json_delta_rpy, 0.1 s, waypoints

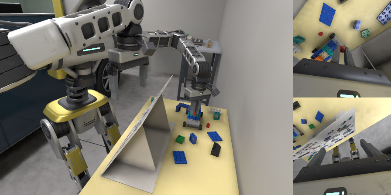R 340 -36 321, 0 0 -100, 0 -100 0, 110. L 421 311 113, 0 0 -100, -50 -87 0, 14. Base. Camera 670 -374 532, -55 70 -45, 78 63 3

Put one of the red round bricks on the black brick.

{"right": {"position": {"x": 0.2, "y": 0.4, "z": -0.2}}, "left": {"position": {"x": -65.4, "y": 98.8, "z": 0.2}, "rotation": {"roll": 0.0, "pitch": 0.3, "yaw": 0.3}, "grip": 0.06}}
